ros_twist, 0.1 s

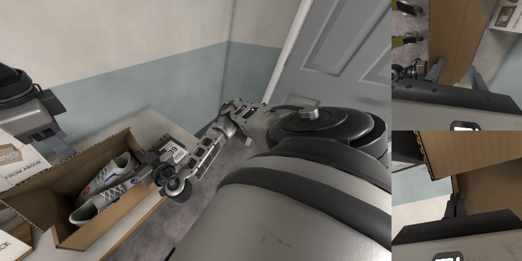R 430 -143 171, 99 -2 -17, 2 100 1, 2. L 444 -7 330, 13 0 -99, 99 -2 13, 58. Base. Head -48 44. Camera 95 -62 552, 48 -54 -69, -75 -67 0

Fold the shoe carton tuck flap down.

right_twist: {linear: {x: -0.004, y: 0.003, z: -0.008}, angular: {x: 0.03, y: -0.02, z: -0.02}}
right_gripper: {position: 0.000}
left_twist: {linear: {x: -0.062, y: 0.004, z: -0.055}, angular: {x: 0.00, y: -0.63, z: 0.00}}
left_gripper: {position: 0.059}
cmd_vel: {linear: {x: 0.000, y: 0.000}, angular: {z: 0.00}}
head: {pan: 0.00, tilt: 0.00}
